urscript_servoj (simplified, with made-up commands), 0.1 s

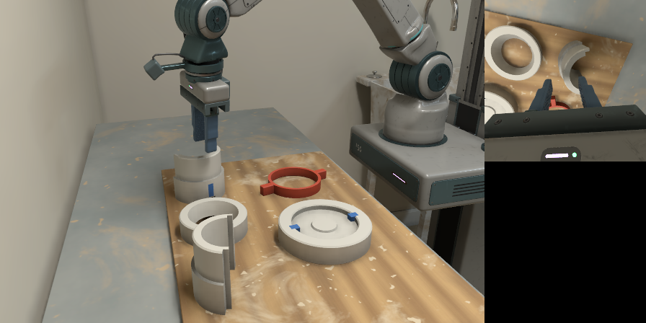R joints -10 35 14 81 -16 66 12, 613 167 143, 3 -11 -99, 28 -95 11, 42. Torso joints 504. Base. Camera 703 919 416, -19 -90 -39, -97 22 -3
servoj([-0.1776, 0.6182, 0.2443, 1.4190, -0.2800, 1.1455, 0.2134])
rq_move(157)
set_torso([0.504])
set_base([0.000, 0.000, 0.0000])

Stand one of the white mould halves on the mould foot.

servoj([-0.1765, 0.6496, 0.2342, 1.4675, -0.2917, 1.0659, 0.2206])
